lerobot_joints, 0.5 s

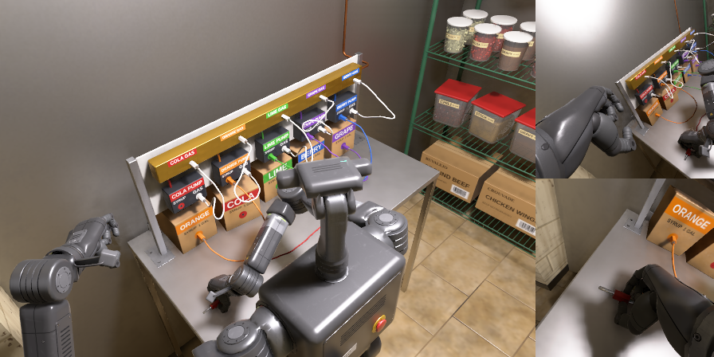R joints 80 2 -111 110 32 -83 129, 357 115 -4, 2 24 -97, 100 -7 1, 7, tips 18 30 106, 19 59 108, 7 44 75, -10 40 66, -22 39 60. L joints 68 81 -9 111 118 -81 13, 336 310 457, 21 -42 -88, -78 46 -41, 18, tips 17 -24 106, 17 -70 108, 6 -44 74, -10 -40 66, -21 -39 60. Torso joints 309. Base. Camera -333 405 1103, 61 -47 -64, -65 -76 -6
{"right_j1.pos": 80.4, "right_j2.pos": 2.3, "right_j3.pos": -110.8, "right_j4.pos": 109.8, "right_j5.pos": 32.1, "right_j6.pos": -83.0, "right_j7.pos": 128.7, "right_grip.pos": 7, "right_thumb_x.pos": 17.9, "right_thumb_y.pos": 29.8, "right_thumb_z.pos": 106.4, "right_index_x.pos": 18.6, "right_index_y.pos": 59.3, "right_index_z.pos": 108.3, "right_middle_x.pos": 6.5, "right_middle_y.pos": 43.8, "right_middle_z.pos": 74.6, "right_ring_x.pos": -10.3, "right_ring_y.pos": 40.2, "right_ring_z.pos": 65.6, "right_little_x.pos": -21.7, "right_little_y.pos": 38.9, "right_little_z.pos": 59.6, "left_j1.pos": 67.9, "left_j2.pos": 80.7, "left_j3.pos": -9.3, "left_j4.pos": 111.0, "left_j5.pos": 117.7, "left_j6.pos": -81.2, "left_j7.pos": 12.7, "left_grip.pos": 19, "left_thumb_x.pos": 16.7, "left_thumb_y.pos": -23.8, "left_thumb_z.pos": 106.2, "left_index_x.pos": 16.9, "left_index_y.pos": -70.1, "left_index_z.pos": 107.6, "left_middle_x.pos": 6.2, "left_middle_y.pos": -43.5, "left_middle_z.pos": 74.3, "left_ring_x.pos": -9.6, "left_ring_y.pos": -40.1, "left_ring_z.pos": 65.6, "left_little_x.pos": -21.1, "left_little_y.pos": -38.9, "left_little_z.pos": 59.7, "t1.pos": 309.3, "forward.pos": 0.0, "left.pos": 0.0, "turn_left.pos": 0.0}

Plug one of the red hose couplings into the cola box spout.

{"right_j1.pos": 80.3, "right_j2.pos": 2.2, "right_j3.pos": -110.9, "right_j4.pos": 109.7, "right_j5.pos": 32.0, "right_j6.pos": -83.0, "right_j7.pos": 128.8, "right_grip.pos": 0, "right_thumb_x.pos": 19.1, "right_thumb_y.pos": 42.6, "right_thumb_z.pos": 100.9, "right_index_x.pos": 20.5, "right_index_y.pos": 48.0, "right_index_z.pos": 102.1, "right_middle_x.pos": 6.6, "right_middle_y.pos": 43.9, "right_middle_z.pos": 68.8, "right_ring_x.pos": -10.2, "right_ring_y.pos": 40.3, "right_ring_z.pos": 60.5, "right_little_x.pos": -20.5, "right_little_y.pos": 40.1, "right_little_z.pos": 56.1, "left_j1.pos": 67.9, "left_j2.pos": 80.7, "left_j3.pos": -9.3, "left_j4.pos": 111.0, "left_j5.pos": 117.7, "left_j6.pos": -81.2, "left_j7.pos": 12.7, "left_grip.pos": 19, "left_thumb_x.pos": 16.8, "left_thumb_y.pos": -23.7, "left_thumb_z.pos": 106.7, "left_index_x.pos": 16.5, "left_index_y.pos": -70.4, "left_index_z.pos": 107.7, "left_middle_x.pos": 6.3, "left_middle_y.pos": -43.5, "left_middle_z.pos": 74.4, "left_ring_x.pos": -9.7, "left_ring_y.pos": -40.1, "left_ring_z.pos": 65.6, "left_little_x.pos": -20.9, "left_little_y.pos": -38.8, "left_little_z.pos": 59.7, "t1.pos": 309.2, "forward.pos": -0.2, "left.pos": 0.0, "turn_left.pos": 0.0}
